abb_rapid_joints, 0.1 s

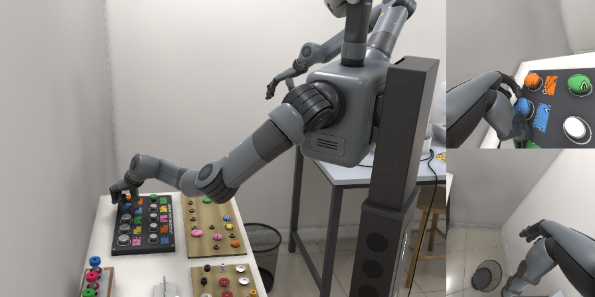R joints 19 140 -52 123 -34 14 156, 440 -414 308, 1 0 -100, 100 0 1, 96, tips 17 -13 122, 29 106 123, 6 107 125, -18 107 121. L joints 33 32 -42 67 25 -45 37, 692 237 27, 1 0 -100, -100 3 -1, 18, tips 16 -22 108, 26 -69 109, 6 -44 67, -13 -42 59. Torso joints 689. Base. Camera -336 1243 818, 50 -78 -37, -84 -54 2
T_ROB_R: MoveAbsJ [18.6,139.8,-52.1,122.6,-33.7,14.0,155.6], vmax, fine, tool0;
T_ROB_R: g_MoveTo 96.0;
T_ROB_R: Set_thumb [16.8,-12.7,121.9];
T_ROB_R: Set_index [29.1,106.0,123.5];
T_ROB_R: Set_middle [5.6,107.0,124.6];
T_ROB_R: Set_ring [-18.0,106.8,121.1];
T_ROB_L: MoveAbsJ [33.4,32.0,-42.1,66.9,24.8,-45.1,37.3], vmax, fine, tool0;
T_ROB_L: g_MoveTo 18.0;
T_ROB_L: Set_thumb [16.0,-22.0,107.6];
T_ROB_L: Set_index [26.0,-69.1,108.7];
T_ROB_L: Set_middle [5.6,-43.9,66.5];
T_ROB_L: Set_ring [-13.4,-42.0,58.9];
Set_torso [688.8];
Set_base [0.0,0.0,0.0];

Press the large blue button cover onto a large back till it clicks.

T_ROB_R: MoveAbsJ [18.5,139.7,-52.1,122.6,-33.7,14.0,155.6], vmax, fine, tool0;
T_ROB_L: MoveAbsJ [34.3,29.8,-43.2,61.5,25.3,-42.3,36.4], vmax, fine, tool0;
T_ROB_L: g_MoveTo 3.1;
T_ROB_L: Set_thumb [20.2,-44.8,99.2];
T_ROB_L: Set_index [24.0,-48.1,98.0];
T_ROB_L: Set_middle [5.6,-43.9,66.7];
T_ROB_L: Set_ring [-13.4,-42.0,58.8];
Set_torso [687.8];
